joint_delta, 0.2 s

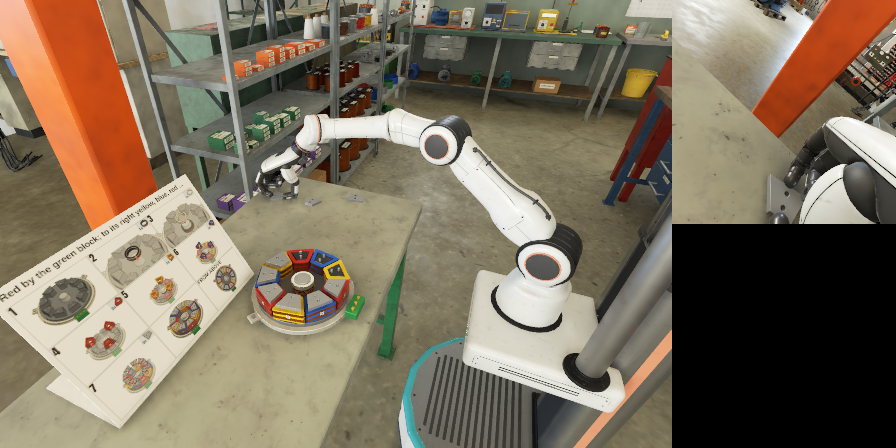R joints 15 49 56 12 49 -54, 873 -131 -2, 3 0 -100, 98 21 3, 18, tips 24 38 155, 24 92 156, 9 62 99, -14 57 88, -30 57 79. Torso joints 352. Base. Camera 264 788 660, 32 -75 -58, -92 -39 0

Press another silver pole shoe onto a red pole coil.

R489461545482477551485t503522492i504478490m500500496r500501496l501501497 B500500500
